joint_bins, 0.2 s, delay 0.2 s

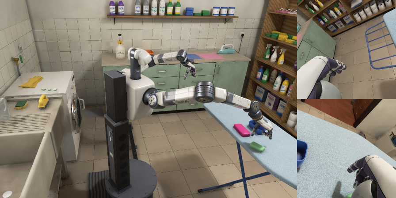R joints -20 122 -16 74 104 -38 47, 490 -728 945, 0 0 -100, 60 -80 0, 60, tips 15 -5 125, 15 98 125, 6 44 74, -10 40 66, -22 39 60. L joints 103 14 -75 87 66 -97 68, 589 -15 1078, 0 0 -100, -100 0 0, 96, tips 15 12 123, 21 -106 124, 4 -106 125, -13 -107 122, -28 -104 102. Torso joints 591. Base. Camera -719 -1156 1731, 54 71 -46, 80 -60 2

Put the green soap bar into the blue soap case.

164 105 123 122 141 110 55 162 128 128 128 128 128 128 128 128 128 128 128 128 128 128 128 128 128 128 128 128 128 128 255 128 128 128 128 128 128 128 128 128 128 128 128 128 128 128 128 128 128 128
